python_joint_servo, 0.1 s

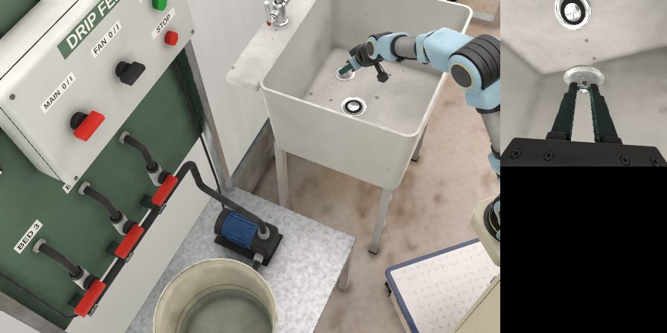R joints 64 30 -11 99 21 18 -19, 372 -771 761, 19 -53 -83, 94 33 1, 20. Torso joints 402. Camera 862 289 2009, -6 -54 -84, -95 28 -11
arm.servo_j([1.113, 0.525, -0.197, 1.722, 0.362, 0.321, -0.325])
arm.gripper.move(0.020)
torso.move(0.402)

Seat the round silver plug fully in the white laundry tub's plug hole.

arm.servo_j([1.177, 0.574, -0.141, 1.789, 0.397, 0.199, -0.357])
arm.gripper.move(0.000)
